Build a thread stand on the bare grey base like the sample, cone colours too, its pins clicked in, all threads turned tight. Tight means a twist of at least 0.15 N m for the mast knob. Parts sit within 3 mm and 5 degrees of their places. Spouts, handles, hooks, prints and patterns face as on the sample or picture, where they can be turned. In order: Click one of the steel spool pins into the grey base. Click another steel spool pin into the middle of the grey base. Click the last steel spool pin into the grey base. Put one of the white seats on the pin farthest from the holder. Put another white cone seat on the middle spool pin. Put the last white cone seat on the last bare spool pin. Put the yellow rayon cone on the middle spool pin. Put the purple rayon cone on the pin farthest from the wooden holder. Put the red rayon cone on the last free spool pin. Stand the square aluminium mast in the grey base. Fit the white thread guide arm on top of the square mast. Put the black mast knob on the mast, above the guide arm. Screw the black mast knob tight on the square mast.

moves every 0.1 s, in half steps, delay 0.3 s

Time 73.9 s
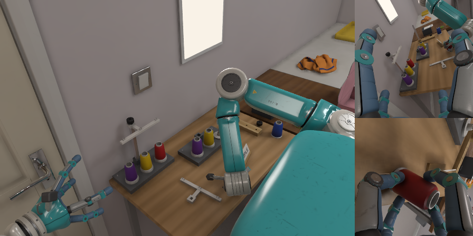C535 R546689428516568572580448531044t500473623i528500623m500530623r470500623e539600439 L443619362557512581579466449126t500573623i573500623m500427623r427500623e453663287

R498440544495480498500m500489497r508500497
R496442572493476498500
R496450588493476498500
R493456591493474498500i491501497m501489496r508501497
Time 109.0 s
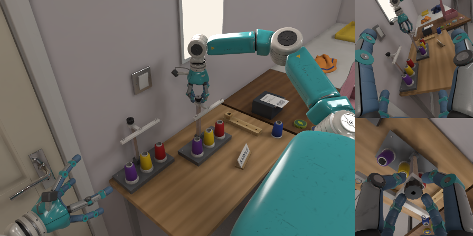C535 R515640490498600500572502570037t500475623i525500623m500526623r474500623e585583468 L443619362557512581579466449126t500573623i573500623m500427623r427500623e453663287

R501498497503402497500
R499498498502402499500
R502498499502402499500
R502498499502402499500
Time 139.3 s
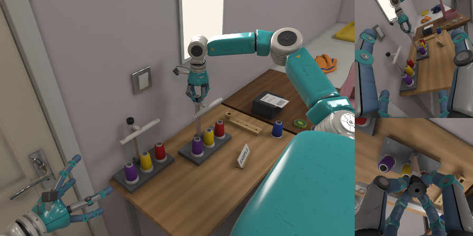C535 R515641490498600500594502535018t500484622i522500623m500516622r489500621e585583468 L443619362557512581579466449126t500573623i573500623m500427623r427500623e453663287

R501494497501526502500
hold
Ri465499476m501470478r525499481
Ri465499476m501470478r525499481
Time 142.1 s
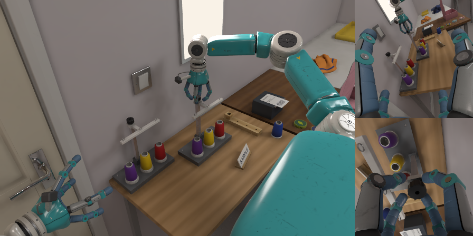C535 R515640490498600500517500599036t500475623i525500623m500525623r476500623e586586470 L443619362557512581579466449126t500573623i573500623m500427623r427500623e453663287

R502498499501400497500
R502496499501422497500
R501498497500460500500
hold
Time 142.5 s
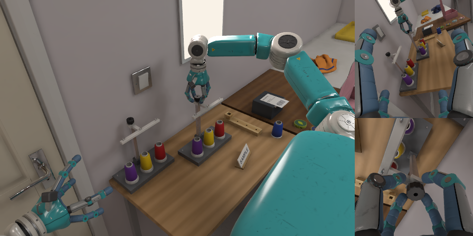C535 R515640490497600500446498584036t500475623i525500623m500525623r476500623e586588470 L443619362557512581579466449126t500573623i573500623m500427623r427500623e453663287

R502496499500500500500
hold
hold
hold
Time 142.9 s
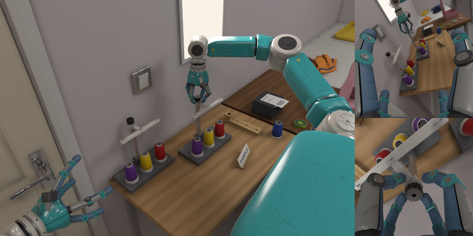C535 R515640490497600500420498560036t500475623i525500623m500525623r476500623e586589471 L443619362557512581579466449126t500573623i573500623m500427623r427500623e453663287

hold
R502500499
hold
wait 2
R501496497500502500500t500505500i496500500m500495500r504500500
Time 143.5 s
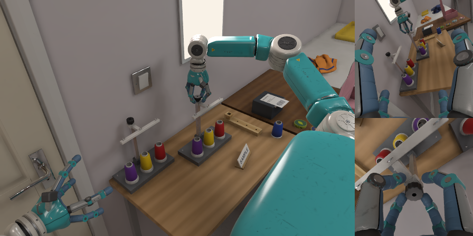C535 R515640490498600500420498560036t500475623i525500623m500525623r476500623e586589471 L443619362557512581579466449126t500573623i573500623m500427623r427500623e453663287

R502496499500504500500
R502498499500506500500t500505500i496500500
R502498499500510500500t500505500i496500500m500495500r504500500
R501498497500524500500t500505500i496500500m500501500r504500500
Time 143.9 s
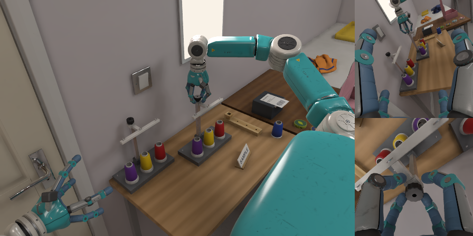C535 R515640490498600500421498561032t500477623i523500623m500523623r477500623e586589471 L443619362557512581579466449126t500573623i573500623m500427623r427500623e453663287

R501496497500542500500t500505500i496500500m500501500r504500500
R501496497499566503500t500500499i495500500r499500500e500488496
R502496499499586503500t500506497i492500496m500490496r508500496
R502496499498596501500t500518489i474500484m500470483r526500484
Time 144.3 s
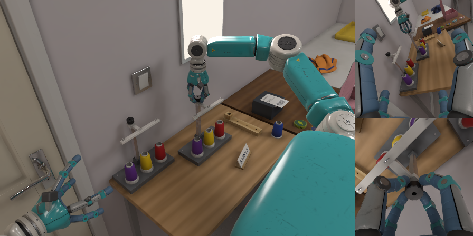C535 R515641490498600500430499571025t500483624i519500623m500521624r481500623e586589471 L443619362557512581579466449126t500573623i573500623m500427623r427500623e453663287

R502496499498598501500t500529480i463500468m500459468r540500468
R502496499499598503500t500530476i461500463m500457462r542500462
R502496499499596503500i462500465e500486494
R502494499499596503500t500527478i464500467m500456461
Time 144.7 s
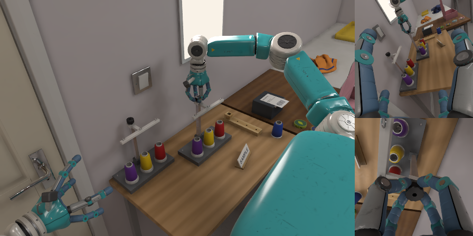C535 R515641490498600500486500599021t500486622i516500622m500520623r482500622e586587470 L443619362557512581579466449126t500573623i573500623m500427623r427500623e453663287

R501494497499598503500t500526479i464500468
R501494497499598503500
R501494497499598503500
R501494497499598503500e497486493
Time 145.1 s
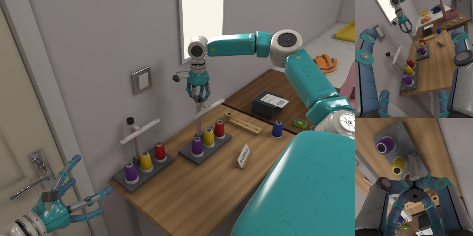C535 R515641490498600500554501584019t500488621i513500621m500521623r482500622e585585469 L443619362557512581579466449126t500573623i573500623m500427623r427500623e453663287

R502494499497596503500
R502494499497596503500
R502494499499590503500
R501494497500558500500i465501469m499456461r542501462
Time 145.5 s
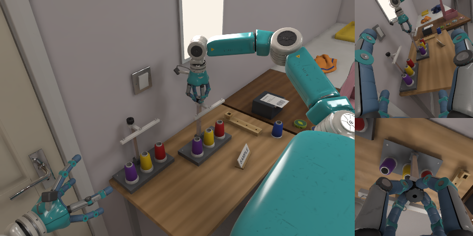C535 R515641490498600500596502527019t500488621i513500621m500521623r482500622e585583468 L443619362557512581579466449126t500573623i573500623m500427623r427500623e453663287

R501494497500522500500e498492494
hold
hold
Ri465501469m499456460r542501461
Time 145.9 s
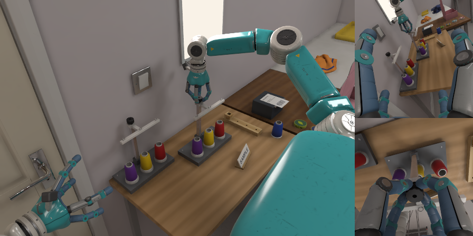C535 R515641490499600500597501476019t500488621i513500621m500521623r482500622e584581467 L443619362557512581579466449126t500573623i573500623m500427623r427500623e453663287

Ri465501469m499456460r542501461
R501492497i465502469m499456460r542501461
Ri465502470m499456461r542501462
Ri465502469m499456460r542501461
Ri465502470m499456460r542502461
Ri465502470m499456460r542502461
Ri465502470m499456460r542502461
Rt500515491i480501487m499473484r526501484
R501492497501496502500t500501500i499500500m500499500r501500500
R501492497501488502500t500498500i501500500m500501500r499500500
R502492499501478502500t500498500i502500500m500502500r498500500
R502494499502456499500t500497499i503500499m500503499r497500499
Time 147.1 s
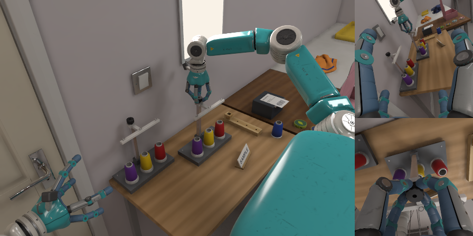C535 R515641490499600500597501476019t500488621i513500621m500521623r482500622e584581466 L443619362557512581579466449126t500573623i573500623m500427623r427500623e453663287

R502498499501426497500t500493500i506500500m500504499r496500499
R502500499501408497500t500491501i507500501m500504500r495500500
R502498499502402499500m500502500
R504498499502400499500i504500501m500499500r499500500e504508505
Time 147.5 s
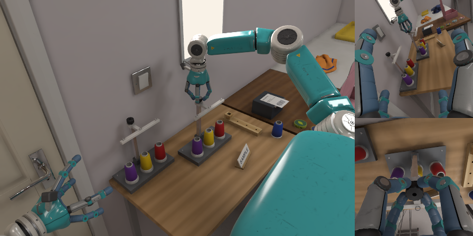C535 R515640490497600500600503494026t500485622i516500621m500524623r478500623e585581467 L443619362557512581579466449126t500573623i573500623m500427623r427500623e453663287

R503498497502398499500t500498501i503500501m500498500r501500500
R501498497502398499500
R502498499502400499500
R502496499502400499500
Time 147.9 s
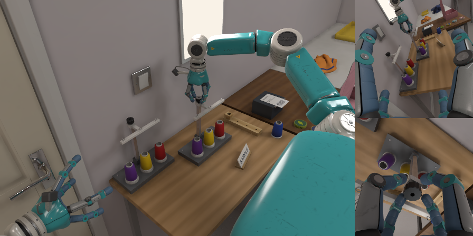C535 R515640490498600500580502560037t500476622i523500622m500527623r474500623e585584468 L443619362557512581579466449126t500573623i573500623m500427623r427500623e453663287

R502496499501398497500e499506503
R500496500501398497500
R501498497502400499500
R501500497502400499500
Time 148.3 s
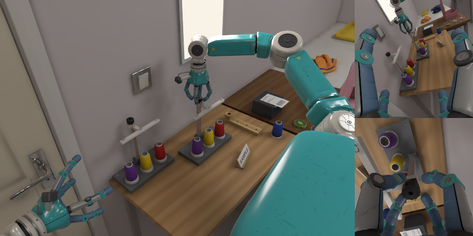C535 R515640490497600500517500598036t500475623i524500623m500525623r475500623e586586470 L443619362557512581579466449126t500573623i573500623m500427623r427500623e453663287

R502498499502400499500
R502496499502422499500
R502496499502460499500
hold
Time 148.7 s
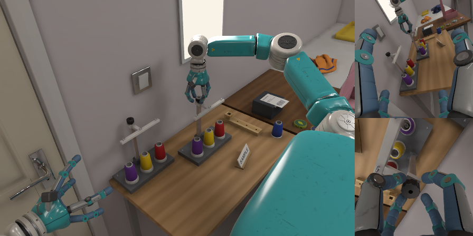C535 R515640490498600500446499584036t500475623i524500623m500525623r475500623e586588471 L443619362557512581579466449126t500573623i573500623m500427623r427500623e453663287

hold
hold
hold
R501498497
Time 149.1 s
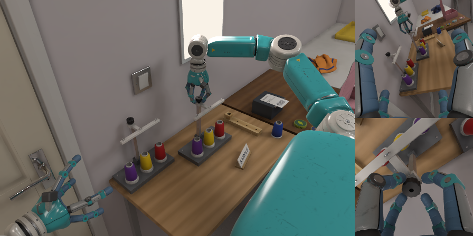C535 R515640490498600500419498559036t500475623i524500623m500525623r475500623e586590471 L443619362557512581579466449126t500573623i573500623m500427623r427500623e453663287

R501500497
hold
hold
hold
R502496499500502500500t500505500i496500500m500495500r504500500
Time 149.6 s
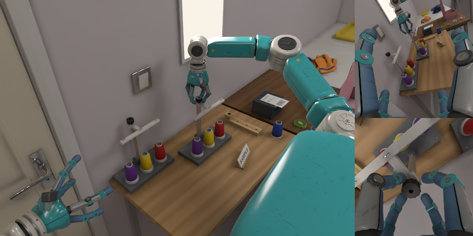C535 R515641490498600500420498560036t500475623i524500623m500525623r475500623e586590471 L443619362557512581579466449126t500573623i573500623m500427623r427500623e453663287

R502496499500504500500
R502496499500506500500t500503500i495500500
R500496500500510500500t500499499i495500500m500495500r504500500e499494496
R500498500501524502500i495500500m500495500r504500500e499492496
R501498497499542503500t500498500i495500500m500495500r504500500
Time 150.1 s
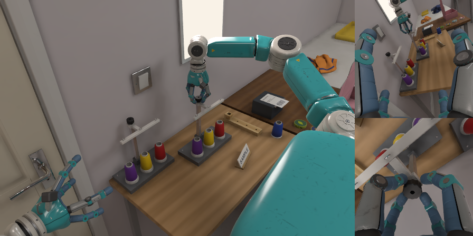C535 R515641490498600500421498561029t500479623i522500623m500521623r478500623e586590471 L443619362557512581579466449126t500573623i573500623m500427623r427500623e453663287

R503496497498568501500i495500500m500495500r499500500
R502496499498588501500i500500499m500495500r499500500
R502498499498596501500i500500499m500495500
R502498499499596503500t500501500i498500500m500498500r501500500e500484494
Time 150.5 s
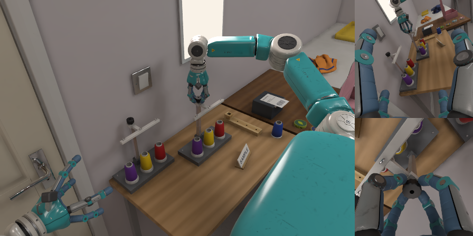C535 R515641490498600500438498578026t500477623i518500624m500517623r481500623e586589471 L443619362557512581579466449126t500573623i573500623m500427623r427500623e453663287

R502496499499596503500t500514494i480500490m500482489r520500491
R501496497498596501500t500527485i465500475m500468474r535500476
R501496497498598501500t500534476i459500461m500460459r542500462
R502494499499598503500t500529482i466500472m500467471r537500471
